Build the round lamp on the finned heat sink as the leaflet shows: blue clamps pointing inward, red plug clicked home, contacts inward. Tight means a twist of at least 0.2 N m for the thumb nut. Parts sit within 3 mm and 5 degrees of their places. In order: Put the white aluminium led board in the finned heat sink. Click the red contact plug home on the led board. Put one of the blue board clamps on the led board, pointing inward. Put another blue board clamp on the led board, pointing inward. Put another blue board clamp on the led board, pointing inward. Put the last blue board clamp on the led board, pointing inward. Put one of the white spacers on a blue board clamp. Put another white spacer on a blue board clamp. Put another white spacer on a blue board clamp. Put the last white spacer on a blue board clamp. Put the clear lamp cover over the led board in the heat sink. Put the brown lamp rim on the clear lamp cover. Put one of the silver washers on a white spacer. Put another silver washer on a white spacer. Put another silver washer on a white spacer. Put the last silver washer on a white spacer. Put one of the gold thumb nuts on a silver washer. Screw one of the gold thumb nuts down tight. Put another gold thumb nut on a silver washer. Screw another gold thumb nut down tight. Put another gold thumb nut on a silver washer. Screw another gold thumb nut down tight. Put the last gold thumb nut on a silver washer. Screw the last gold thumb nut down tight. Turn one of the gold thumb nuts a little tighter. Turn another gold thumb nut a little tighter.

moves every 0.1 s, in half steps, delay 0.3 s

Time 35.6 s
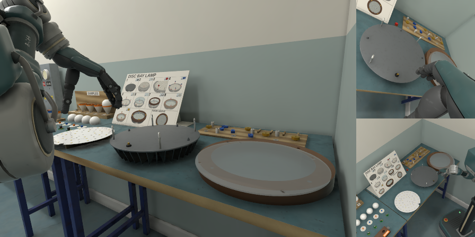C511 R445516377499600500584501554096t515488623i521606624m504606625r487607622l472604602e453512299

hold
B498503504
B492512515
B484523530
R490500503 B476534544
B470543555
B465548562
B463550566
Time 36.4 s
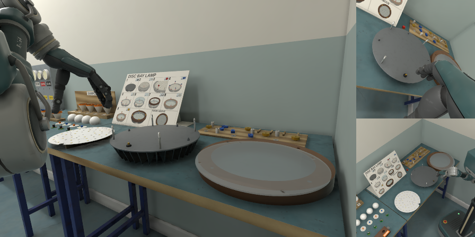C511 R426516384499600500578501563096t515488623i521606624m504606625r487607622l472604602e443512306

B463549565
B466546561
B470540554
R504500498 B477532544
B484523530
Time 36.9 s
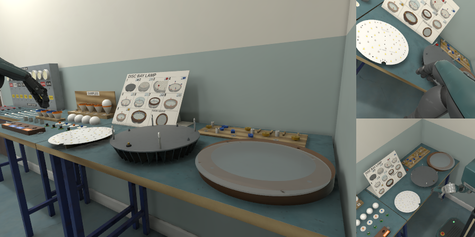C511 R379516393500600500563501578096t515488623i521606624m504606625r487607622l472604602e411512321

B492511515
hold
hold
hold
hold
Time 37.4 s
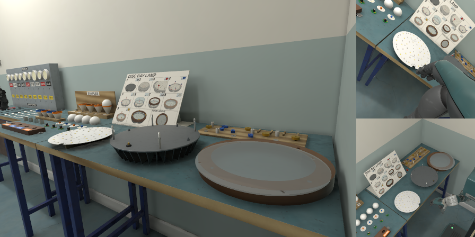C511 R358516392500600500555500584096t515488623i521606624m504606625r487607622l472604602e398512324

hold
hold
hold
hold
hold
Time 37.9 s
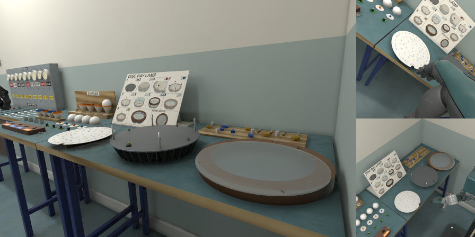C511 R360516393499600500555501584096t515488623i521606624m504606625r487607622l472604602e398512324

hold
Ri501500500r500489501l500498501
Ri502500500m501500500r500458494l502476507
Rm502500500r502436467l506446496
Ri502500500m502500500r503448447l507438468
Rr502475456l504461454
Rl502488462
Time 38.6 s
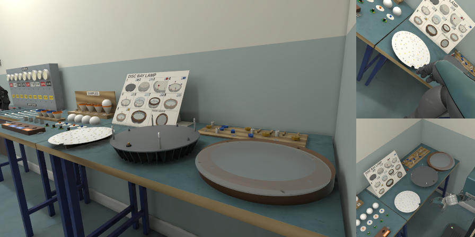C511 R359516393499600500555501584096t515488623i522605624m504606625r487579621l473590608e398512324

hold
Rr500501495l501501494
hold
R500500500500494498500l500500499
R500502502498486494500
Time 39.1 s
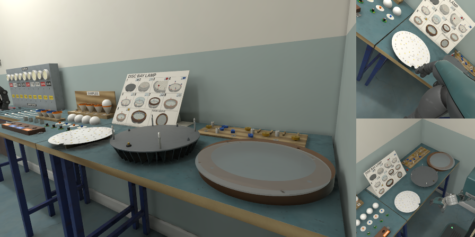C511 R359516393499600500555501584096t515488623i524605624m506606625r490539571l479539561e398512324

R500504504499478490500
R502506504497470484500
R504508504497462480500
R506510506496456476500
R508512506494448472500e541498517
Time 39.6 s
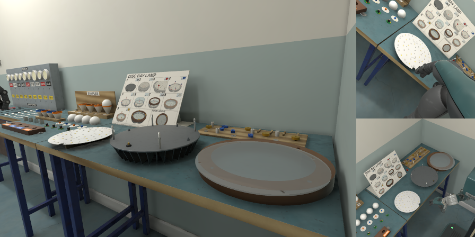C511 R360516393505600499544498590096t515488623i524605624m506606625r490540567l479539560e402512326

R509514509494442468500e547496517
R513514509494436464500e555492521
R519516509493432457500e560488526
R523518511491428453500e564482526
R527518514489426451500e568478528
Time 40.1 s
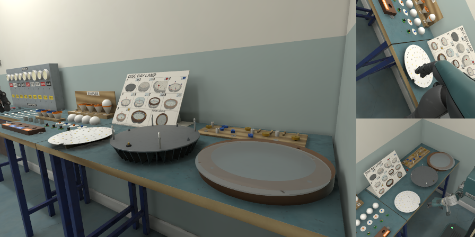C511 R363519396531595504498497600096t515488623i524605624m506606625r490540567l479539560e414511332

R531520514489424447500e570474528
R535520514489424445500e572470527
R539518514490422443500e575464525
R543518515490422443500e575460525
R545516515488424443500e573456523
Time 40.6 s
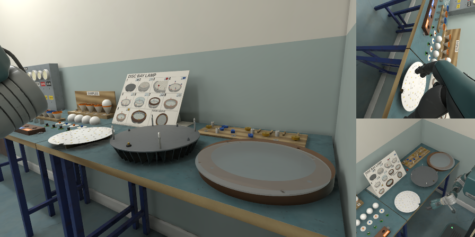C511 R372524400561574529438521575096t515488623i524605624m506606625r490540567l479539560e432505340

R547514517487428445500e569452520
R549514517487430447500e567450516
R549514515487432449500e565448514
R547510513487434451500e561446512
R545508511489440455500e556446510
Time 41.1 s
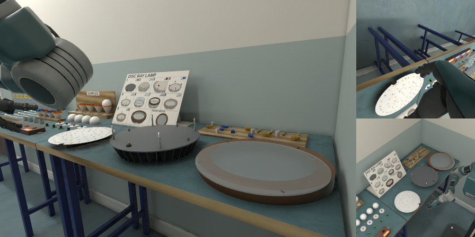C511 R384527406558546568426564519096t515488623i524605624m506606625r490540567l479539560e451493345

R546508509488444461500e552446505
R544506507488448465500e546448501
R540502505490454467500e540452501
R534502504492458471500e534456500
R530500504492464475500e530460500
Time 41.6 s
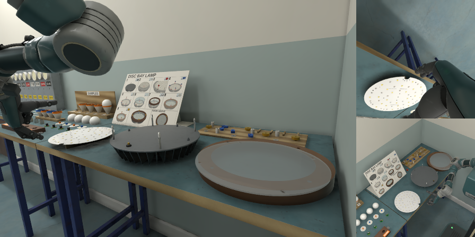C511 R397530410525536590464590474096t515488623i524605624m506606625r490540567l479539560e466478347

R526500502491470479500e526466498
R520498499493474484500e522472495
R518500499495480488500
R512500501497486492500
R506500500498492494500
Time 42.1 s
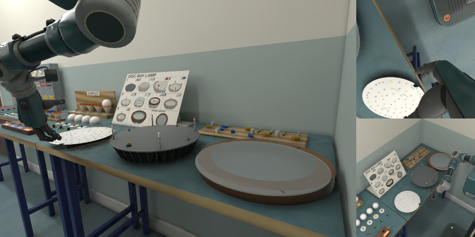C511 R405531411503539592494592461096t515488623i524605624m506606625r490540567l479539560e473469347

hold
R498498500500498500500
hold
hold
hold
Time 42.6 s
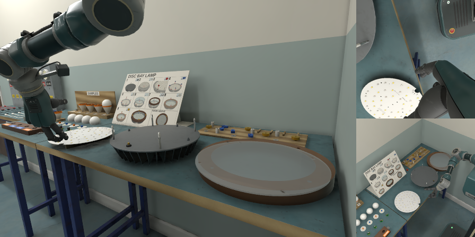C511 R407531411498541591501591459096t515488623i524605624m506606625r490540567l479539560e475466347

hold
hold
R496500498
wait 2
R496504502i500498501
R497520514t500506501i500491501m500494500
R496540526t500511501i500486501m500488500
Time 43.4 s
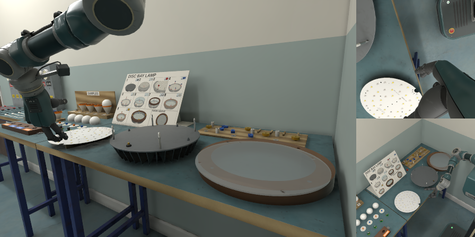C511 R407531411497541591501591459096t515488623i524605624m506606625r490540567l479539560e475466347

R498558538t500511501i500488500m500488500
R495568542t500513500i500490499m500488500
R496558536t500512500i500496500m500488500
R496540526500500498500t500506500i500495500m500495500
R499520514t500505500m500495500
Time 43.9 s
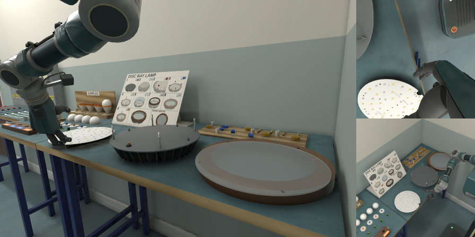C511 R406541417497541591501591459079t515499624i524591625m506595625r490540567l479539560e470471350

Rt500507500i500495500r500500499l500500499
Rt500502500i500499500l501500500
Rt500506500i500496500m500496500l500500499
R498502502t500498500i500501500m501500500l500500501
R501508518502502502500
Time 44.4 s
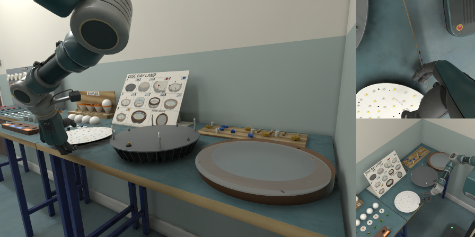C511 R406548422497540591502591460058t515511624i524584625m506585625r490540566l478539559e467473351

R502514534504502502500m500502500
R495510540504500502500
R490504537
R488500535
R490500533502500500500
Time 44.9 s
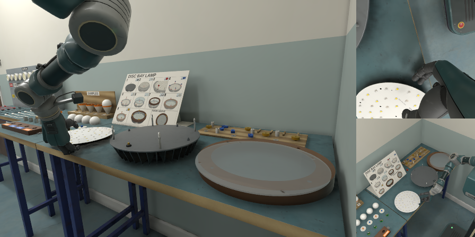C511 R407550427498539592500592461059t515510624i524584625m507583625r490540566l478539560e465474353

R493498520508500501500
R496494504512500499500m500503500
R498492494514500499500
R498492494516500501500i500499500
R498492494514500501500m500499500
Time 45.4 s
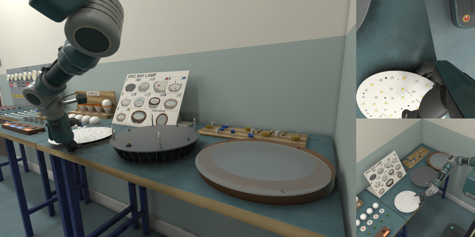C511 R405550435497536593500593464059t515510624i524585625m506583625r490540566l478539560e462475356

R496492494512500501500
R496494496508500499500
hold
Ri500499500
R498500500
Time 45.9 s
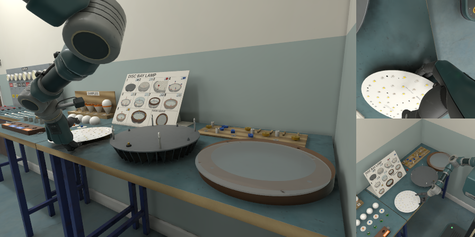C511 R405547433497524597499597476061t515510624i524585625m506585625r490540566l478539560e463478351

Rm500498500
hold
Rt500505500i500495500m500499500
Ri500495500m500501500
Rt500505500i500499500
Rt500504500i500501500m500501500
Rt500504500i500502500
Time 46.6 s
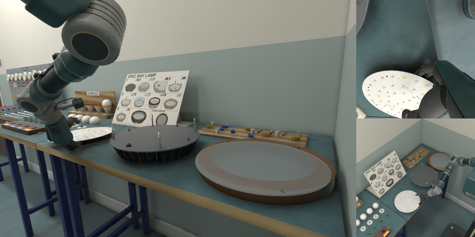C511 R405547433497524597500597476056t515513624i524582625m506585625r490540566l478539560e463478351

Rt500504500
Rt500503500
Rt500503500
Rt500503500
hold
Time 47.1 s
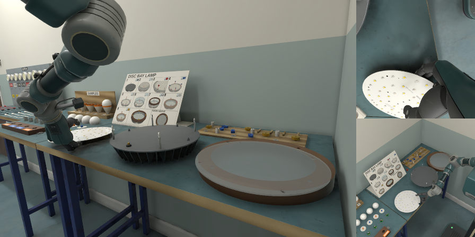C511 R405547433497524597500597476051t515519624i524584625m506586625r490540566l478539560e463478351

Rt500503500
hold
Rt500503500
hold
Rt499503500
hold
Rt500503500
Rt500503500
hold
Rt500503500
hold
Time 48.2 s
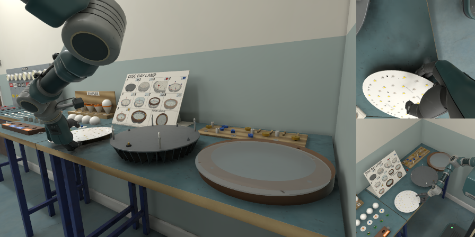C511 R405547433497524597500597476043t515527624i524584625m506586625r490540566l478539560e463478351

Rt500503500
hold
Rt500503500
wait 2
Rt500502500
Rt500502500
Rt500502500
Rt500502500
Rt500502500
Rt499502500
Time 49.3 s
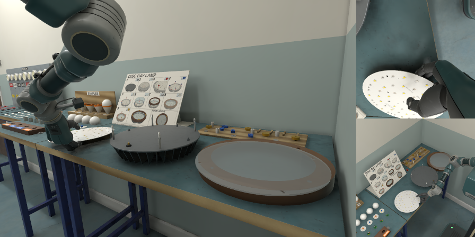C511 R405547433497524597500597476036t516534624i524584625m506586625r490540566l478539560e463478351

Rt499502500
Rt500502500
Rt500503500
hold
Rt500503500
Rt500503500
hold
Rt500503500
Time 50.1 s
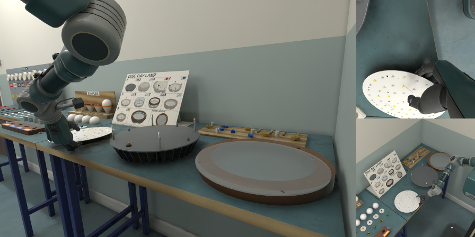C511 R405547433497524597500597476031t515539624i524584625m506586625r490540566l478539560e463478351

Rt501508497i499494500m500494499l501500499
Rt502521490i499486499m500487498r500500497l501500497
Rt505532481i498479497m500480496
Rt504528481i499482496m499483495r500500497l501500497
Rt503519489i499485497m499486496r500500497l501500497
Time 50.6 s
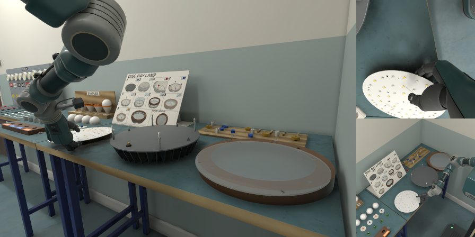C511 R405547433497524597500597476022t516546623i524582625m506583625r490540566l479539559e463478351

Rt501515492
Ri499485496m500486496r500500497l500500498
Rt501517490i499483495m500484494r500501497l500500498
Rt501518489m500483494l500500498
Rr500501498l500501498
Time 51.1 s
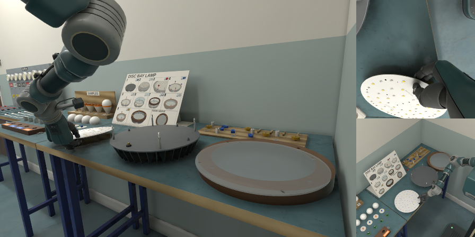C511 R405547433497524597500597476000t518563616i523572625m506574624r490540561l479539555e463478351

hold
Rt500519487i498482495r500501498l500501499
hold
R498496500506500500500
R498490498512500501500r499501499l500501499
R496486494520500501500
R497482492526500500500
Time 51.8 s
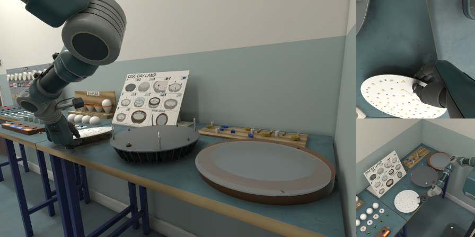C511 R405547433497523597500597477000t518563617i523572625m506574624r490541557l478541552e463478351

R499482492528500500500
R498480494528500502500
R498480494528500502500t500522485i499483495r500501500
R498480494528500500500
R501474492526500500500t501524483m500484494
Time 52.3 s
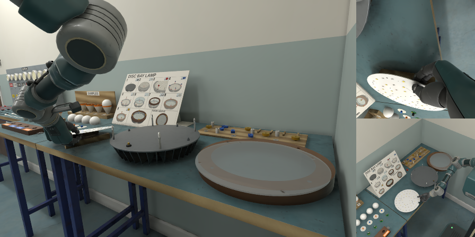C511 R405543432497504600499600496000t518561619i523572625m506574624r490542556l478542551e464484343

R507466490524502500500t502527482i499482495m500482494
R517448487518502501500t503529481
R531428480510500501500
R550424471504502500500
R562438464504506500500t503529479
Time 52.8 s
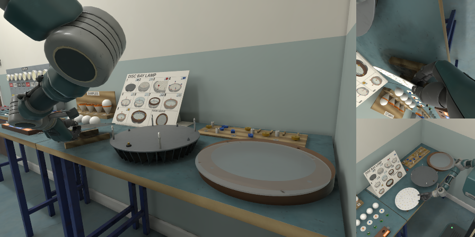C511 R407533430498481598498598519000t516559620i523572625m507574624r490543556l478542551e466487335

R573460458504510498500
R583482453502514498500
R589494450502516500500e536468430
R591500448502516500500e531468428
R591498448502516500500t504530479e527468428
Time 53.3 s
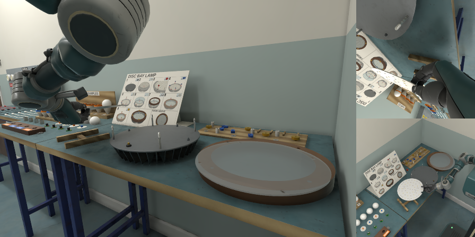C511 R423519421503479598500598521000t516560620i523572625m507574624r490543556l478542551e479477321

R591498448502516500500e523466427
R591498448502518498500e516468431
R591498448502518498500e512466433
R589498450502516500500t505530478e510464437
R585498451502516500500e508466442
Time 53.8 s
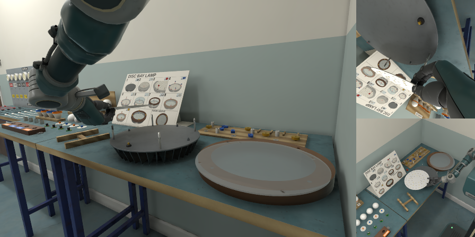C511 R452519406520480596503598520000t516560620i523572625m507574624r490543556l478542551e486467302

R573498458502514500500
R554498469502510498500
R533498482502506498500
R512498493t505531477i498483496
hold
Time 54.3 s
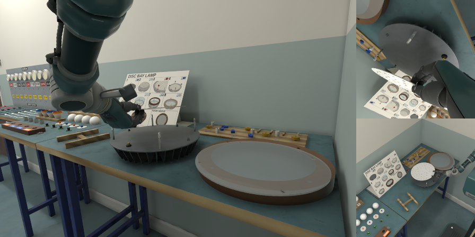C511 R472519395531480593505598520000t516560620i524572625m507574624r490543556l478542551e488459289

hold
hold
hold
R496496500
hold
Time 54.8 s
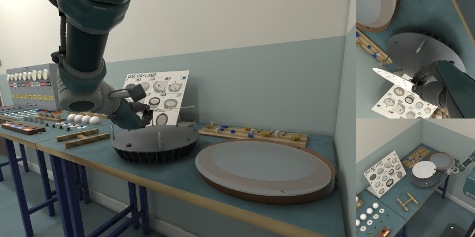C511 R476519393533479592506598520000t517560620i523572625m507574624r490543556l478542551e488459288

Rt506532476
hold
hold
R494510496498498502500
R493522490492496503500
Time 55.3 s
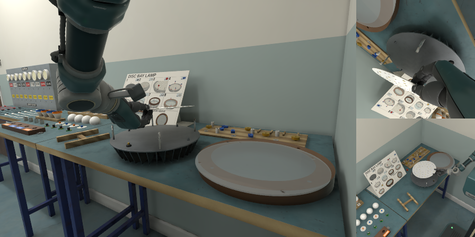C511 R475519393533479592506598520000t517560620i523572625m507574624r490543556l478542551e488458288

R493532488490494503500
R495536492492494501500
R496538496494496502500
R496536498496500502500t506532475m498483495
R498524502490500503500
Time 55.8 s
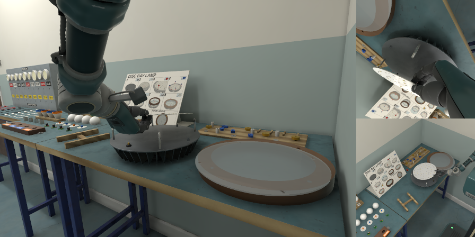C511 R475526391530486595503599513000t517560620i523573625m507574624r490543556l478542551e488459287

R498510504484500505500
R500502506480500507500
R498504504478500507500
R498504504478500507500
R498504504477500509500
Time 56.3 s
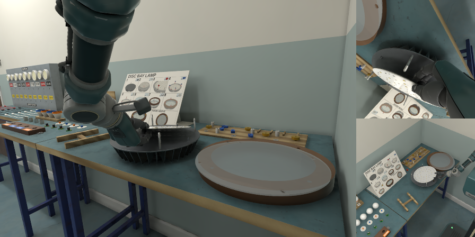C511 R475532391529498596500600503000t517561620i523573625m506573624r490543556l478542551e489458291

R500504506477500509500
R500504506478500507500e512470535
R500506506476500506500
R500506506476500506500t505530476i499480495m500483494
R500506506477500509500
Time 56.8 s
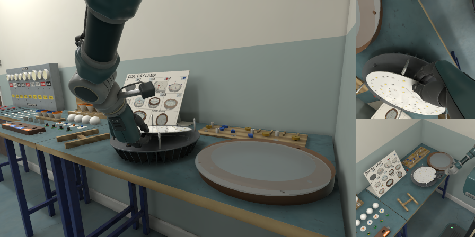C511 R475535392528521594493598480000t517563619i523573625m506573625r490543556l478542551e492452298

R498506506477500509500
R498506506478500507500
R498506506480500507500
R498504504484502505500
R500502502488502503500
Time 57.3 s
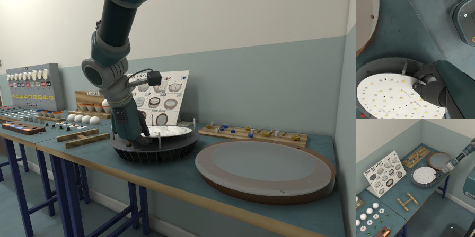C511 R475538394526543587487590459000t518565618i524573625m506574625r490543556l478542551e494445308

R498502500492500501500
R498500500
hold
Rt504527478m499482494
hold
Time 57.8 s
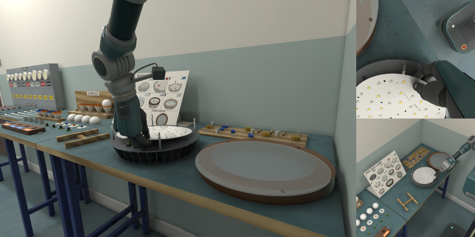C511 R475540394524554581484584449000t518565617i524573625m506573625r490543556l478542551e494443313

hold
R498500498
R498500498498500500500
R498500498
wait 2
R498500500
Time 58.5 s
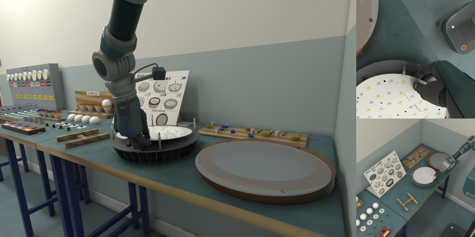C511 R476540394524554580484584448000t518565617i524573625m506573625r490543556l478542551e494443313

R498500500498500502500
R498500502
hold
R496500502498500500500
R498500502496500500500
R498500502
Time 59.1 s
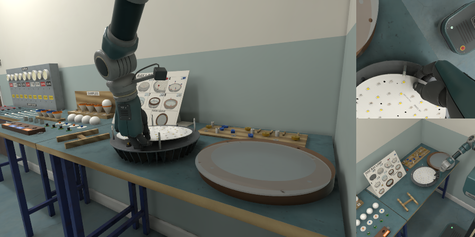C511 R476540395524555580483583448000t518565617i524573625m506573625r490543556l478542551e494442314

R498500502498500502500
R498502500498500502500
hold
R498502502498500500500
R500502502496500500500
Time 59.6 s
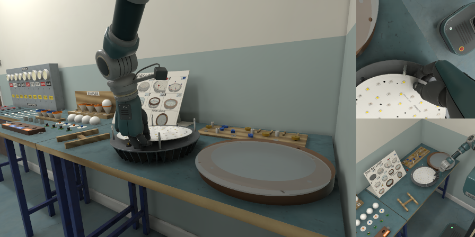C511 R476541395523557579482582446000t518565617i524573625m506573625r490543556l478542551e494442315

hold
R498502502498500500500
R498504502498500502500
hold
hold
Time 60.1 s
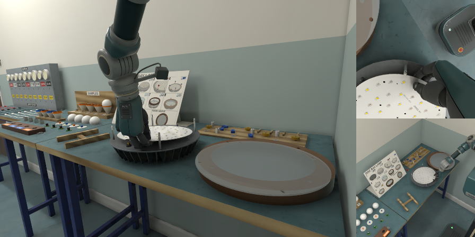C511 R476541395523558578482581444000t518565617i524573625m506573625r490543556l478542551e493442316

Rt501509494i500499500m500499500l501500500
Rt498481506m499500500
Rt495471509i500499500m500499500
Rt492461510
Rt492459505m500501500
Rt494463499
